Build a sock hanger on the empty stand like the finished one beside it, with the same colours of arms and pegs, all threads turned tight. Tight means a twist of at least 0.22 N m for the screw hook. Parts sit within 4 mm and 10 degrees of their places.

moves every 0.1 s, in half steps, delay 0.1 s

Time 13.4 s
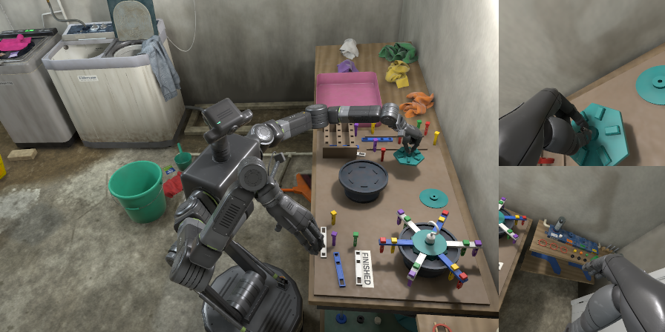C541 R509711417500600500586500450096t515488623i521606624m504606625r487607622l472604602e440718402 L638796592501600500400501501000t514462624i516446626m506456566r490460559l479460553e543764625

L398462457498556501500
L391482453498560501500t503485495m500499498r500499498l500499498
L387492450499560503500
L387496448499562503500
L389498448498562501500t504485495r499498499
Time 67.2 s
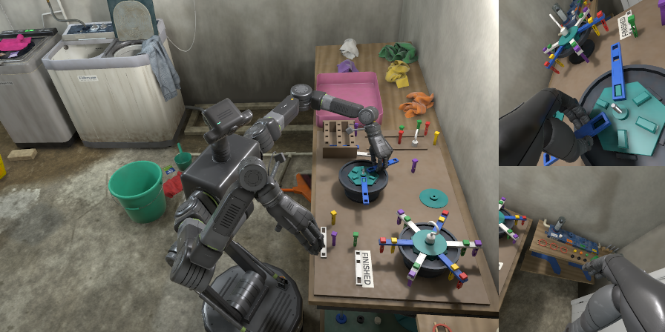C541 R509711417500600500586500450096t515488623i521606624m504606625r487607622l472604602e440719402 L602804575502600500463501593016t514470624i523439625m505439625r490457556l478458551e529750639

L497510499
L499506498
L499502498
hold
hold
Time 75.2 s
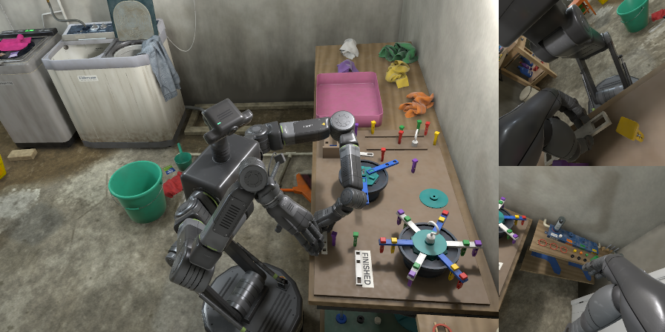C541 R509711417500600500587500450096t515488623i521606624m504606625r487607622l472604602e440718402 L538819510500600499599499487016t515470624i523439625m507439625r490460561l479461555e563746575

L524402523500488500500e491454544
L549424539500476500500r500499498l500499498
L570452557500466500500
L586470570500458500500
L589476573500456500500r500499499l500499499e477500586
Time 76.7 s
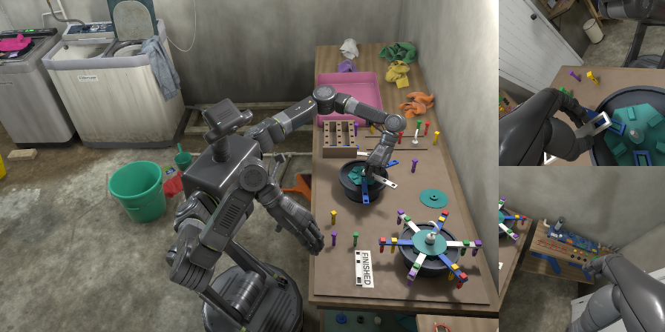C541 R509711417500600500586500450096t515488623i521606624m504606625r487607622l472604602e440718402 L596793556501600500566500575016t515470624i524439625m507439625r490457556l478458551e551740614

L531544525502484499500t503478493m498513494
L511540511e506508498
L500526500
L497512499
L497504499
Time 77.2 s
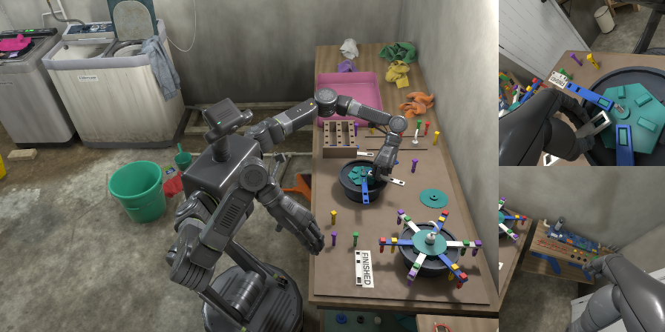C541 R509711417500600500587500450096t515488623i521606624m504606625r487607622l472604602e440718402 L601802560500600500560500580016t517470625i524439625m506440625r490457556l478458551e552742613

hold
L497498499
hold
Lt500478493
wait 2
L496496500
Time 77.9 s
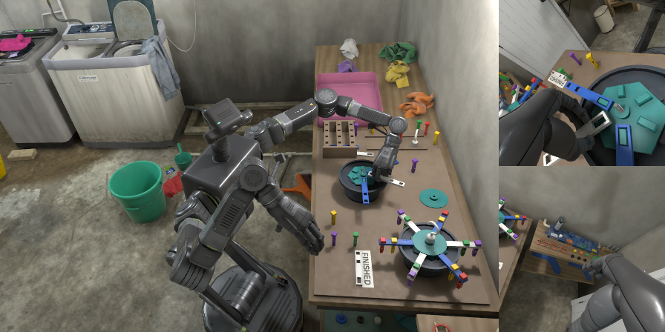C541 R509711417500600500586500450096t515488623i521606624m504606625r487607622l472604602e440718402 L601802560501600500560499580016t516470625i524439625m506440625r490457556l478458551e552743613

hold
hold
L497496499
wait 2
L495500498497506499500
L494502496495510498500
L494504496
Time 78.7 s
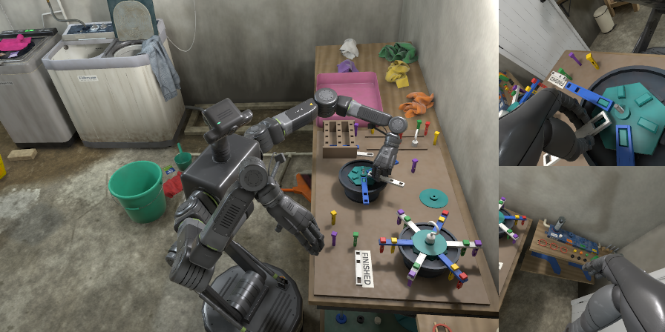C541 R509711417500600500586500450096t515488623i521606624m504606625r487607622l472604602e440718402 L600802559501600500561500579016t516470625i524439625m506440625r490457556l478458551e552743613

L496504500
hold
L498502501
L497504499
L497506499
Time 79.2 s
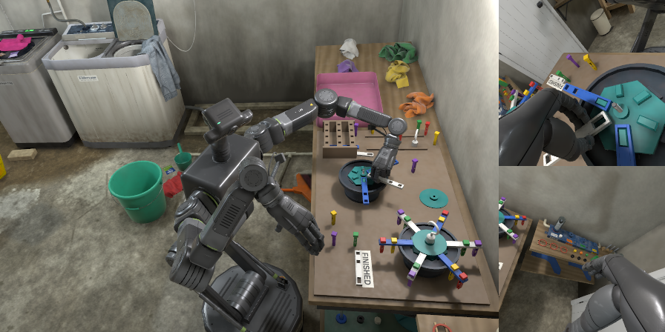C541 R509711417500600500586500450096t515488623i521606624m504606625r487607622l472604602e440718402 L600804559502600498564500577016t516470625i524439625m506440625r490457556l478458551e552744613

L497508499t499478493
L498510501
hold
hold
hold
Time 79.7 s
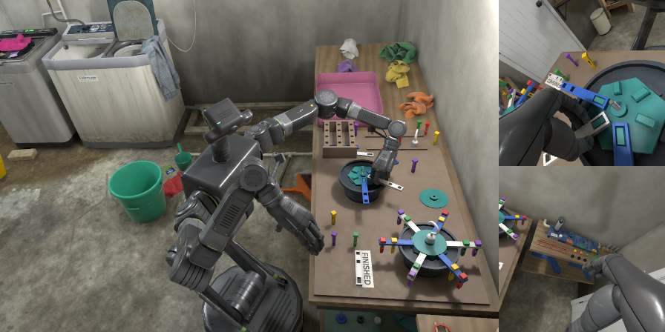C541 R509711417500600500586500450096t515488623i521606624m504606625r487607622l472604602e440718402 L600806559502600498564500577016t515471625i523439625m506440625r490457556l478458551e552744613

L497498499
Le501514502
Le500526504
Le500528504
Le498528505
Le501530502
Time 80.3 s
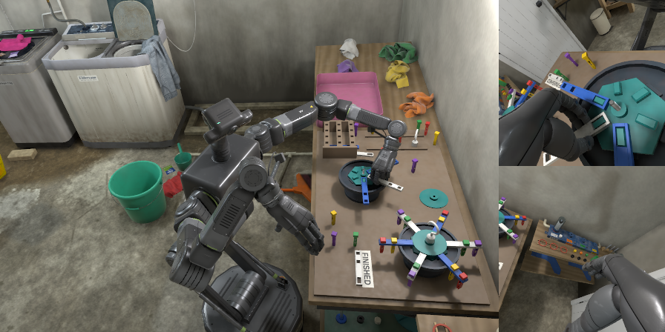C541 R509711417500600500587500450096t515488623i521606624m504606625r487607622l472604602e440718402 L600806559502600498564500577016t515471625i523439625m506440625r490457556l478458551e552748614

Le499530503
Le500528500
Le501532497
Le499528498
hold
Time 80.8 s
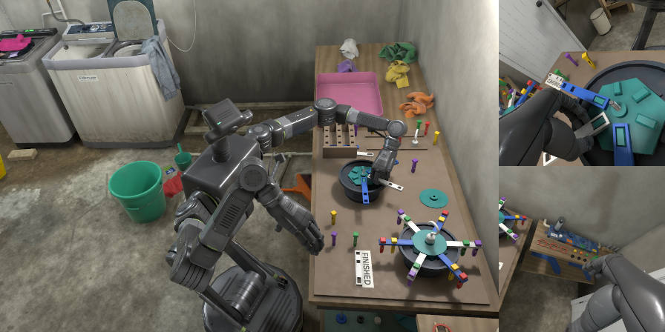C541 R509711417500600500587500450096t515488623i521606624m504606625r487607622l472604602e440718402 L600806559502600498564500577016t515471625i523439625m506440625r490457556l478458551e552756614

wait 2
Lt501484496i499507498m500509496
Lt500495499i500502499m500503499
Lt500501500i500499500m500499500
Lt500501500i500498500m500498500
Lt500501500i500498500m500498500
Lt500502500i500497500m500498500
L498496501t500505499i500494500m500493500r500501502l500501501
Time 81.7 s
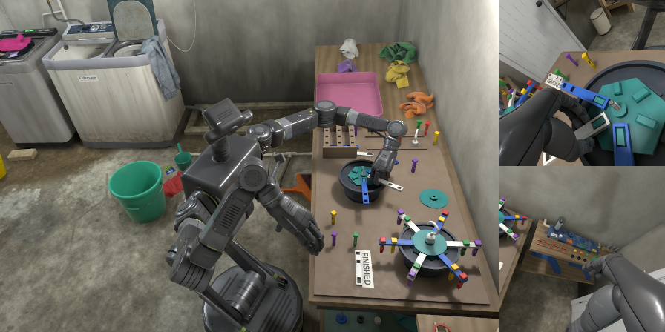C541 R509711417500600500586500450096t515488623i521606624m504606625r487607622l472604602e440718402 L600806559502600498564500577022t515473625i524437625m506437625r490457556l478458551e552758614

Lt500506499i500491500m500492500r500502504l500501504
Lt500503500r500503505l500501503
Li500497500r500501506l501501505
Lt500499500
L497496499r500500504l500500503
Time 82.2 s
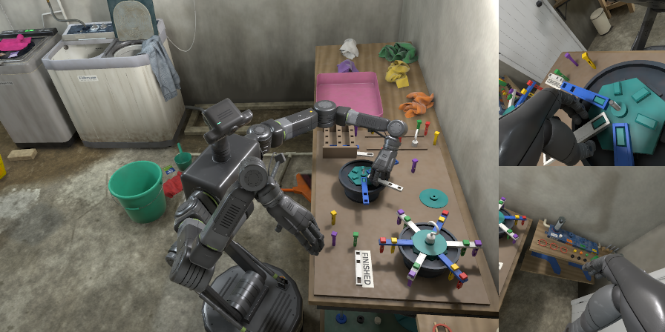C541 R509711417500600500586500450096t515488623i521606624m504606625r487607622l472604602e440718402 L600806559502600498564500577034t515478625i524429625m506429625r490459563l478460556e552757614

L497488499l500500502
L497464497r500500502l500500502
L493446486500492500500r500500502
L478454448500468500500
L464474411500444500500l501501501
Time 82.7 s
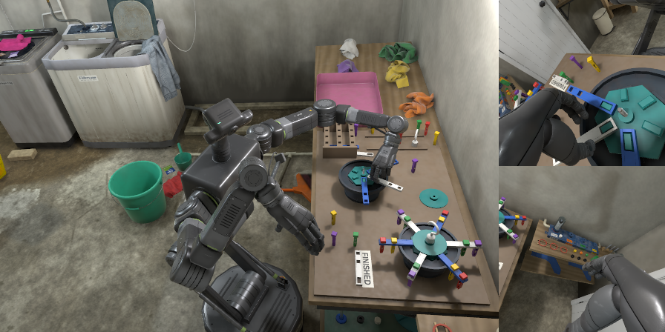C541 R509711417500600500586500450096t515488623i521606624m504606625r487607622l472604602e440718402 L599798555502600498557500582033t515477624i524429625m506429625r490460566l478460559e551756615

L454488389500430500500
L453494387500428500500
L453496385500426500500
L453496385500426500500
L455494386498430501500
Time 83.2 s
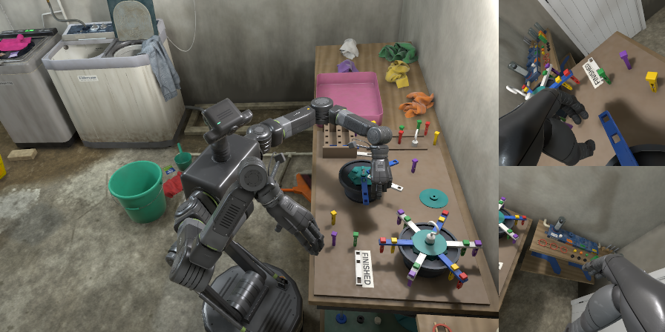C541 R509711417500600500586500450096t515488623i521606624m504606625r487607622l472604602e440718402 L588797528502600502499498600033t515477624i524429625m506429625r490460566l479461560e550755617

L455494386497432499500e528486455
L457496390498432501500
L455496391498430501500
L457496390498428501500
L456496388497426499500
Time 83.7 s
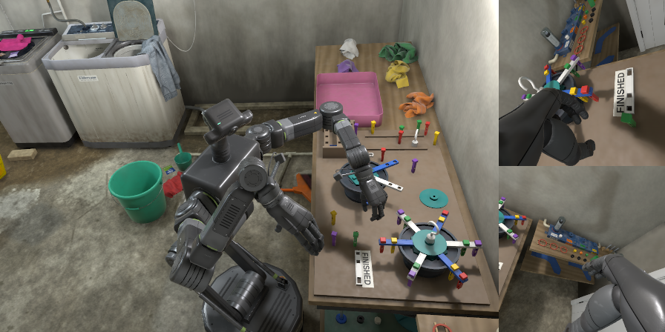C541 R509711417500600500586500450096t515488623i521606624m504606625r487607622l472604602e440719402 L578796503500600502449499586033t515477624i524429625m506429625r490460566l479461560e557753604

L456496388497426499500
L455498386497426499500e517490329
L456508388500428500500
L458522394500430500500
L465554417500444500500
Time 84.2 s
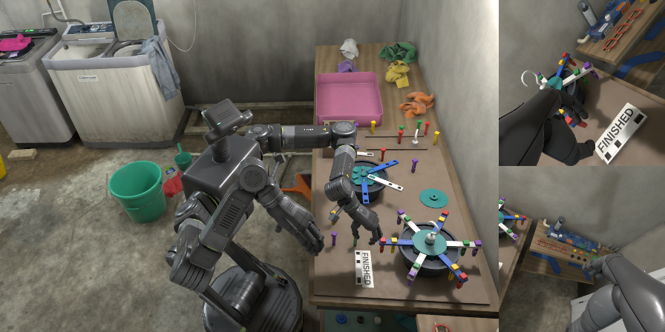C541 R509711416500600500586500450096t515488623i521606624m504606625r487607622l472604602e440718402 L567798472499600501406499534033t515477624i524429625m506429625r490460566l479461560e562752557

L476580441497460499500
L488592473497478499500e481544449
L495586491e489540481
L499566503
L497546503
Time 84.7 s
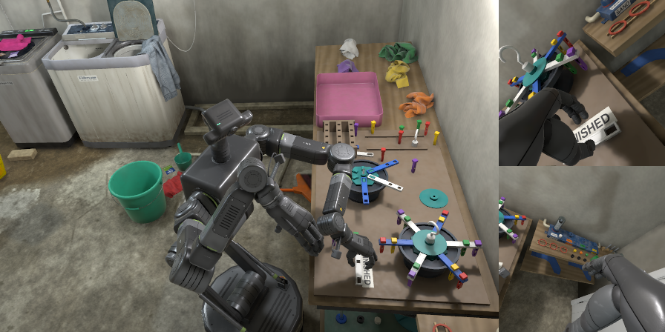C541 R509711417500600500587500450096t515488623i521606624m504606625r487607622l472604602e440718402 L563819463500600501401500515033t515477624i524429625m506429625r490460566l479461560e558763544

L499526503
L500512500
L501504502
hold
hold
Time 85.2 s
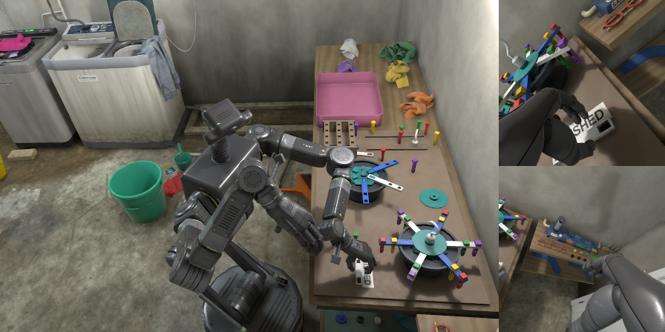C541 R509711416500600500586500450096t515488623i521606624m504606625r487607622l472604602e440718402 L563823463500600500401500515033t515477624i524429625m506429625r490460566l479461560e557765544

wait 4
L500498504
L500498506
hold
hold
hold
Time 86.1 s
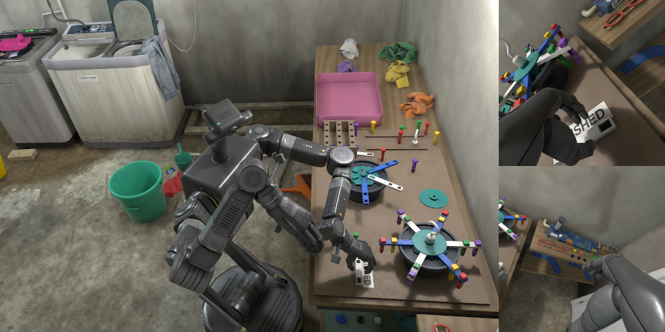C541 R509711416500600500586500450096t515488623i521606624m504606625r487607622l472604602e440718402 L563823464500600500401500515033t515477624i524429625m506429625r490460566l479461560e557765545

L499516503
L499532503500498500500
L499536503
L501524502
L499514503
L499506503
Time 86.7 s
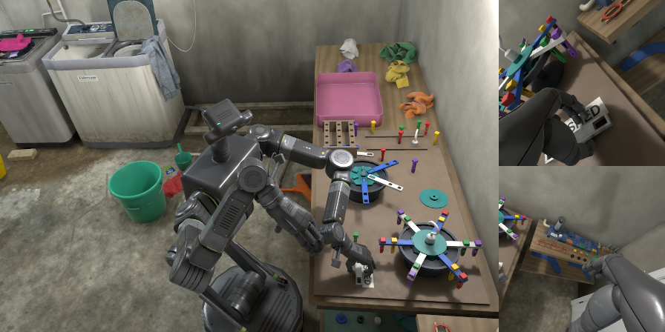C541 R509711416500600500586500450096t515488623i521606624m504606625r487607622l472604602e440718402 L564829464500600501401500515033t515477624i524429625m506429625r490460566l479461560e556769544

hold
hold
Lt500497500i500502500m500503500
Lt500495500i500504500m500505500
Lm500505500
Lt500495500i500504500m500505500
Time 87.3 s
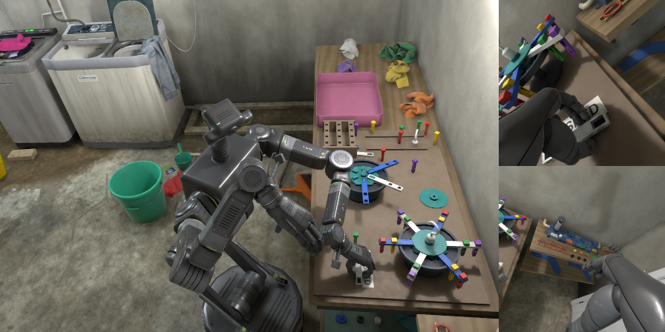C541 R509711416500600500586500450096t515488623i521606624m504606625r487607622l472604602e440718402 L563830464500600500401500515029t515475624i524431625m506431625r490460566l479461560e556769544

Lt500496500i500504500m500505500
Lt500496500i500504500m500505500
Lt500496500i500504500m500505500
Lt500500499i500504501m500500499
Li500504500
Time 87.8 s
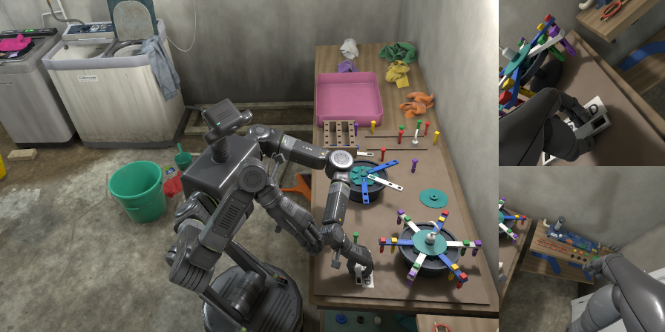C541 R509711416500600500586500450096t515488623i521606624m504606625r487607622l472604602e440718402 L563830464500600500401500515019t515471625i524437625m506438626r490460566l479461560e556769544

Lt500493498i500501499m500504498r500500499
L499500503t501484497i499504498m500508498r500500497l500500498
Lt502477493i499507497m500511496
L499494503t502477493i498509497m500511496r500500497l501500497
L499468503m499512495r500500497
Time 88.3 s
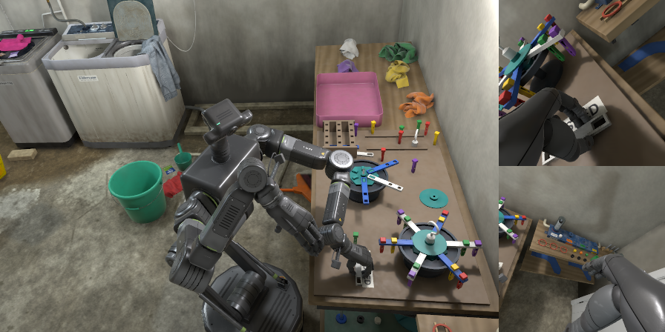C541 R509711416500600500586500450096t515488623i521606624m504606625r487607622l472604602e440718402 L563830464500600500401500515016t515469624i524438625m507438625r490460564l479461558e556769544

L501434502t502479493r500500497l501499497e508462499
L501404502r500500497e511444500
L500390506i499510497r500500497l500500498
L503392525l500500498
L509406548r500499497l500500498
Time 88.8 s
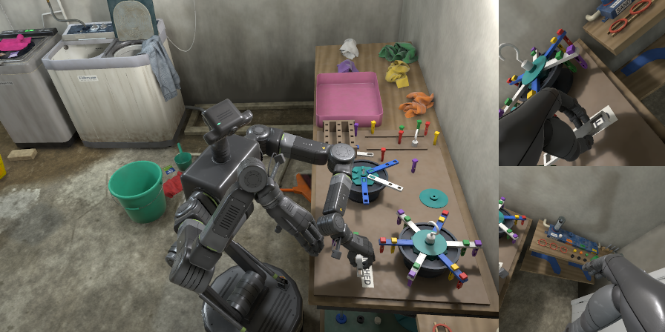C541 R509711416500600500586500450096t515488623i521606624m504606625r487607622l472604602e440718402 L564814464500600500401500515016t515469624i523438625m506438625r490460560l479460554e558760545

L516434577
L521456601e521474595
L523468613r499499499l500499499e517480607
L523470613e510482612
L521476614501498502500e502490614
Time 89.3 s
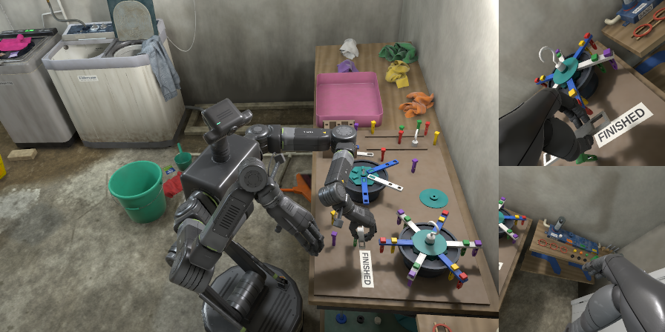C541 R509711417500600500587500450096t515488623i521606624m504606625r487607622l472604602e440718402 L568797486500600500401500515016t515469624i523438625m506438625r490459557l479460552e563752570

L521476614r500499499l500499499e493490614
L522480616e484492617
L524478615
L524478615
L521480614502498499500
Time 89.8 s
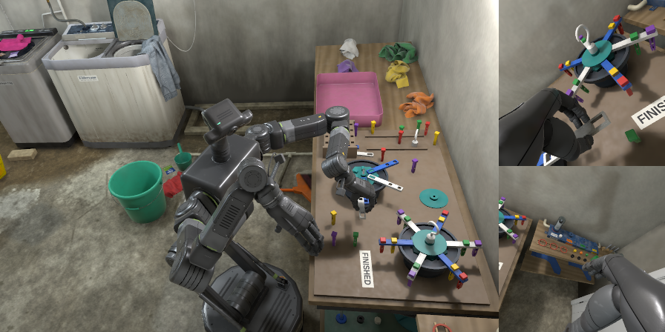C541 R509711417500600500587500450096t515488623i521606624m504606625r487607622l472604602e440718402 L574792515500600500401500514016t515469624i523438625m506438625r490458556l478458551e559750600

L522482616
L522486616
L522492616
L524496615
L522498616
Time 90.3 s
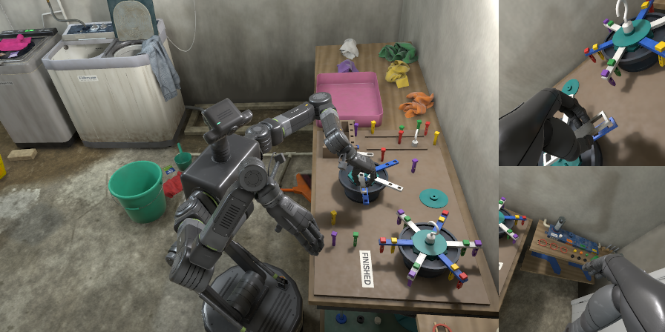C541 R509711417500600500587500450096t515488623i521606624m504606625r487607622l472604602e440718402 L580789543500600501401500513016t515469624i523438625m506438625r490458556l478458551e543751627

L523498618
L524500615500498500500
L524502615
L523504613
L521510607e426504541
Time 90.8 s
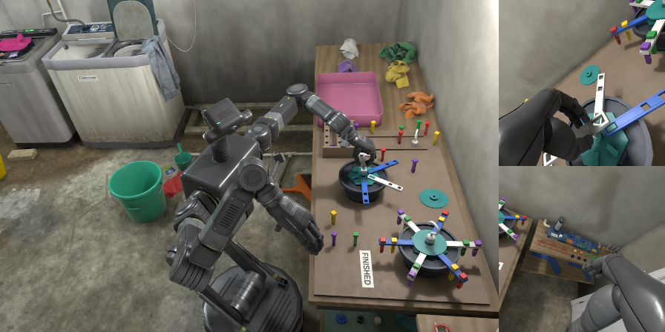C541 R509711417500600500586500450096t515488623i521606624m504606625r487607622l472604602e440718402 L586789570500600500401500512016t515469624i523438625m506438625r490458556l478458551e524750642

L515534575t501479493i499509497m500513494
L509556541
L503556514
L501542502
L499522498
